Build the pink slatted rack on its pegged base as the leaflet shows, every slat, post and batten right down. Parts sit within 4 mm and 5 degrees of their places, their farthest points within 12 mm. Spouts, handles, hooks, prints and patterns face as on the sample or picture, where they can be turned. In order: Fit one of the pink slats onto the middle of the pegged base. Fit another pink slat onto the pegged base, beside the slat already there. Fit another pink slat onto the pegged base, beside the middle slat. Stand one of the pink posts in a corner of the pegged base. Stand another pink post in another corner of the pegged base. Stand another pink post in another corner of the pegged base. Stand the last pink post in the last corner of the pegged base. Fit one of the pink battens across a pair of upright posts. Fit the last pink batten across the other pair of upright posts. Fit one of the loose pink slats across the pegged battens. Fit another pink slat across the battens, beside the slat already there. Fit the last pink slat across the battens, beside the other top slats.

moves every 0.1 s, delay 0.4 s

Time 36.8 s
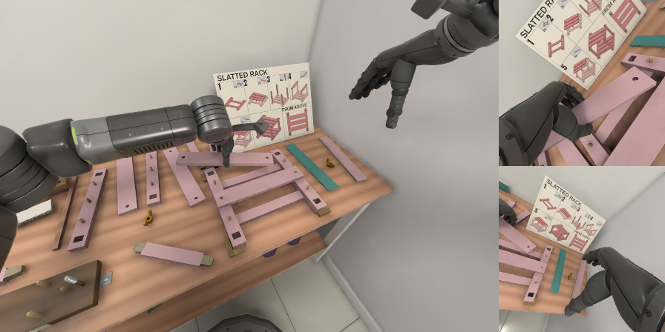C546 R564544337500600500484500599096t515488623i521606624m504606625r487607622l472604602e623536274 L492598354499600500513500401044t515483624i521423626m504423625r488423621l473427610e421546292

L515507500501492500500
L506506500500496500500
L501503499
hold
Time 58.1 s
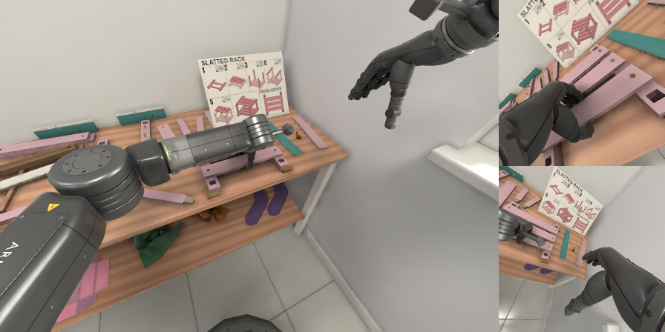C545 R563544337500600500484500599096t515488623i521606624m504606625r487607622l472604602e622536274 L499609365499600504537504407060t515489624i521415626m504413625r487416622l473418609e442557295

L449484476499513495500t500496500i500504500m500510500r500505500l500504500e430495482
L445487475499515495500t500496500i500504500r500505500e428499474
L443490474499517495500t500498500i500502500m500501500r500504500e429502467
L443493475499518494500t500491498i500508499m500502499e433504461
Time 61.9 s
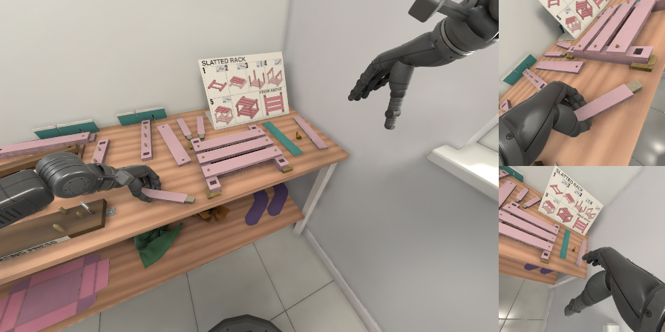C545 R564544337500600500484500599096t515488623i521606624m504606625r487607622l472604602e623536274 L427617334517599498484500401027t515475625i521433626m504433625r487433622l473432609e370563246

Li499513496m500506498l500501500
hold
Lt501478493i500514496
hold
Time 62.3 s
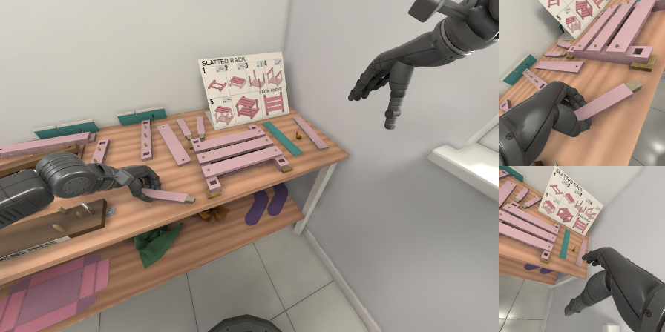C545 R564544337500600500484500599096t515488623i521606624m504606625r487607622l472604602e623536274 L427617334517599497484500401025t516473624i521433625m504433625r487434622l472436609e370563246

hold
L500497499
L500494499
L500487501501501501500
L501480503502502503500
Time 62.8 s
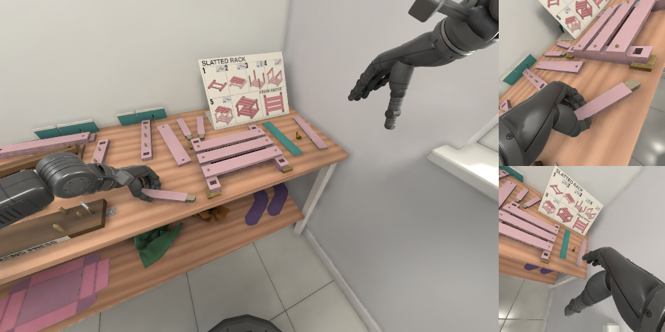C545 R564544337500600500484500599096t515488623i521606624m504606625r487607622l472604602e623536274 L427617334517599497484500401024t516472624i521433625m504433625r487434622l472436609e370563246

L504474507505504506500e502489508
L506472511507506509500e503488510
L508472515510508512500e506489514
L508472518511509514500t499478493
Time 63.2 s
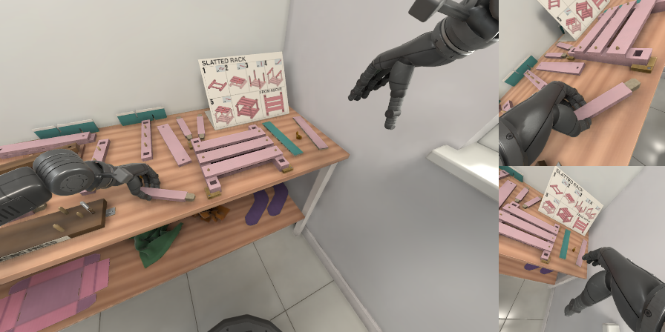C545 R564544337500600500484500599096t515488623i521606624m504606625r487607622l472604602e623536274 L428612335514599499482501402024t516472624i521433625m504433625r487434622l472436609e370562247

L509472519512509515500
L508473519512509514500
L509473518512510515500
L508474518512510515500
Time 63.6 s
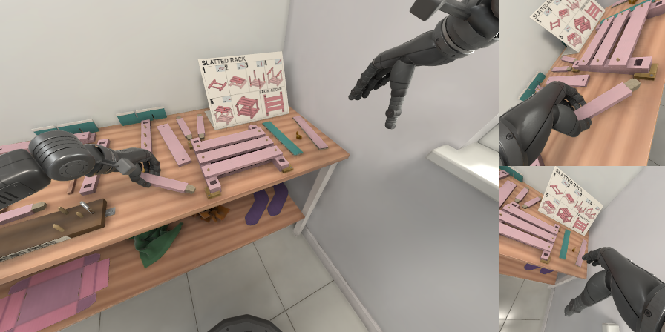C545 R564544337500600500484500599096t515488623i521606624m504606625r487607622l472604602e623536274 L430602341500600509472509404024t516472624i521433625m504433625r487434622l472436609e372558252

L509473519512510515500
L509474519512509515500
L511474520512509515500
L511476520511509515500e512488516
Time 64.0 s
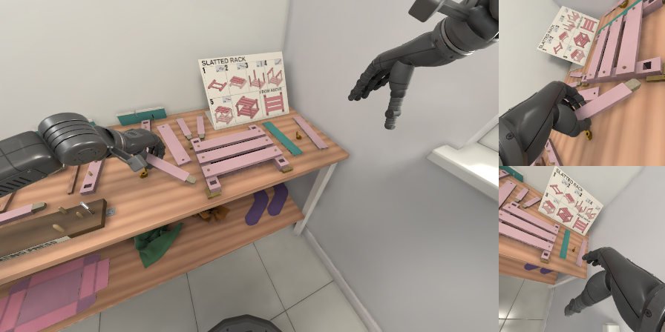C545 R564544337500600500484500599096t515488623i521606624m504606625r487607622l472604602e623536274 L432592349483595527457517411024t515472624i521433625m504433625r487434622l472436609e376554258

L512475522511509516500
L513475522512509516500
L513475522512509516500
L512476522511509516500
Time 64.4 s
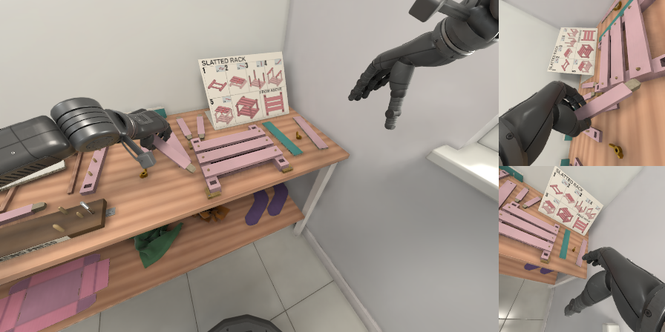C545 R564544337500600500484500599096t515488623i521606624m504606625r487607622l472604602e623536274 L436582358468584544443520420024t515472624i521433625m504433625r487434622l472436609e380550264

L511476523511509516500
L511478523511509515500
L511483522511510515500
L511490522511510516500
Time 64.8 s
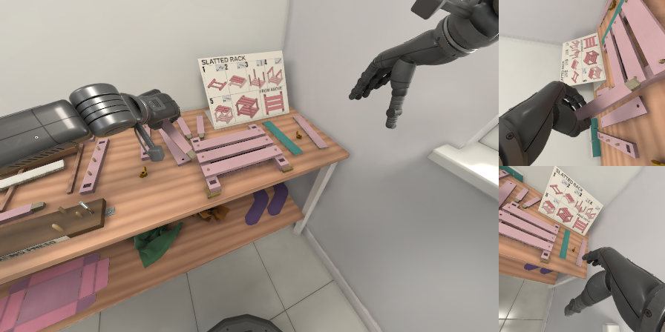C546 R564543337500600500484500599096t515488623i521606624m504606625r487607622l472604602e623536274 L441571368458568560429517431024t515472624i521433625m504433625r487434622l472436609e386546270

L509501523512510516500
L509511524512509515500e512510511
L508520524511509514500
L507522523511509514500
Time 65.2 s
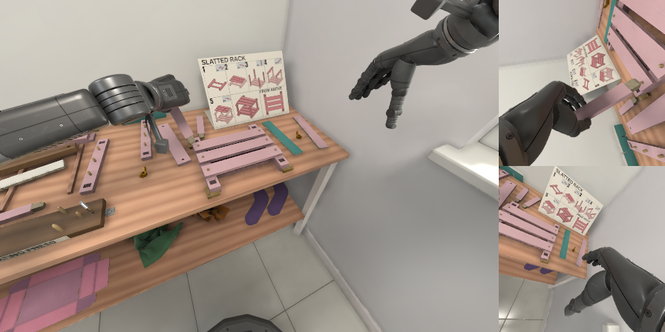C546 R564543337500600500484500599096t515488623i521606624m504606625r487607622l472604602e623536274 L445564378454548575418509443024t515472624i521433625m504433625r487434622l472436609e391544275

L505524518508507511500
L503520513506505508500t498478493m501505499r501504499
L502513507504503505500
L500508502
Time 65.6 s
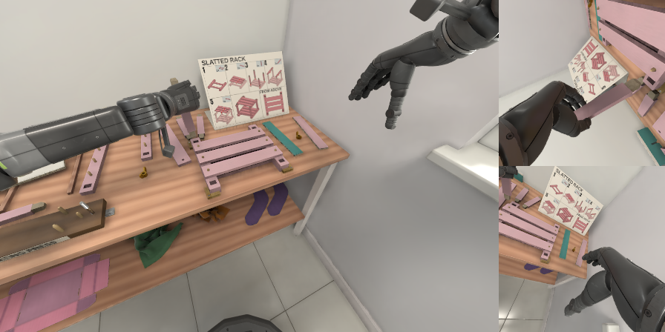C545 R564544337500600500484500599096t515488623i521606624m504606625r487607622l472604602e623536274 L449570388456526586411500455024t515472624i521433625m504433625r487434622l472436609e395550279

L499503500501501501500l501502499
L499500499
hold
hold
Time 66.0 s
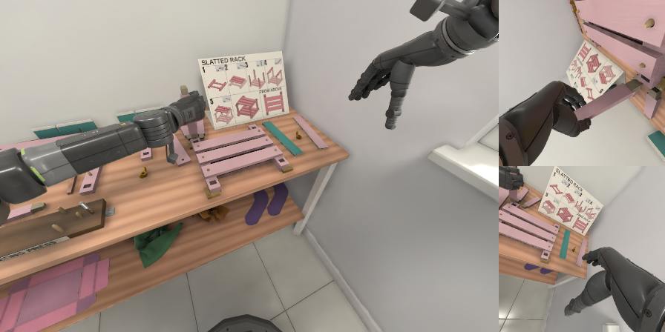C545 R564544337500600500484500599096t515488623i521606624m504606625r487607622l472604602e623536274 L450576393459517589409494459024t515472624i521433625m504433625r488434622l472436609e398556281

L500501498501500499500l500499500
L500503498
L499506498500500498500
L499506498500500498500
L499507498
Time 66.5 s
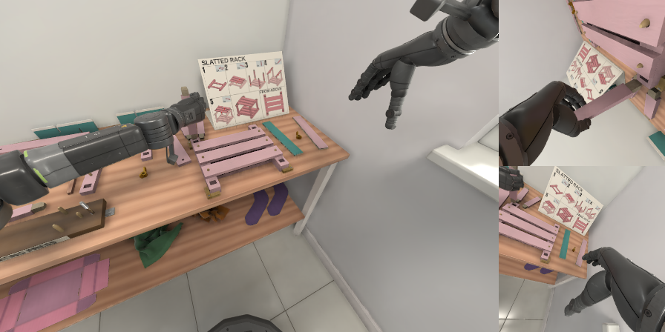C545 R564544337500600500484500599096t515488623i521606624m504606625r487607622l472604602e623536274 L450576393459517590409495460024t515472624i521433625m504433625r488434622l473437609e397557281

L500506498
L499506499
L499507499
L499506499
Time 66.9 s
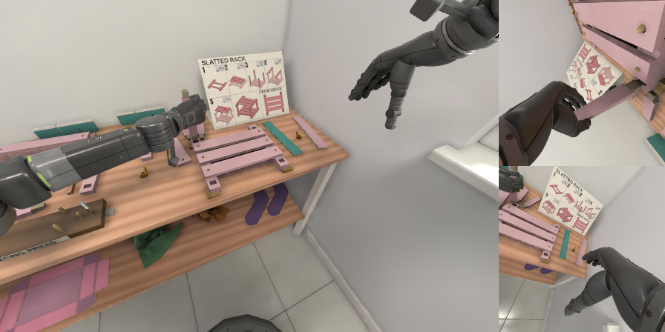C545 R564544337500600500484500599096t515488623i521606624m504606625r487607622l472604602e623536274 L450579392460518590409497460024t515472624i521433625m504433625r488434622l473436609e397560280

L500504499
L499504499
Lt501478493
hold
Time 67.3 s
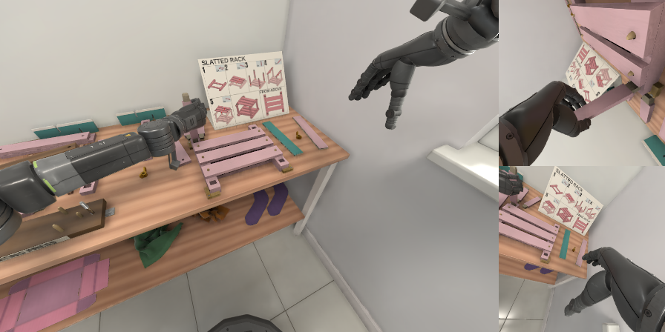C545 R564544337500600500484500599096t515488623i521606624m504606625r487607622l472604602e623536274 L450582392460517590409497460024t514472624i521433625m504433625r488434622l473436609e397562280

hold
L499506499t503469488i500518494m500508497r501506498l500501500
L499508499t503467487i500519494m500509497
L499513498t503466486i499520494m500510497
L499518498t504466486
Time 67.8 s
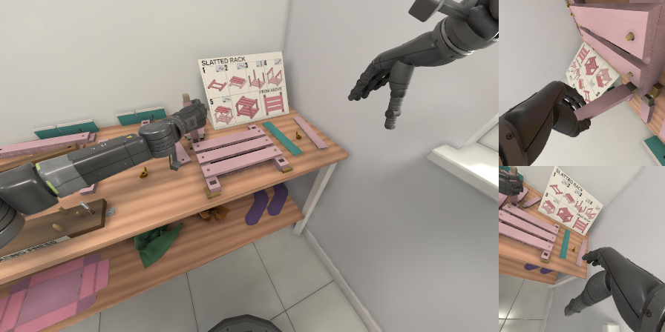C545 R564544337500600500484500599096t515488623i521606624m504606625r487607622l472604602e623536274 L450582393460517590409497460024t514472624i521433625m504433625r488434622l472436609e397563280

L498523498499500500500
L497527499t506465485r500505499
L496531500498500499500
L496531500
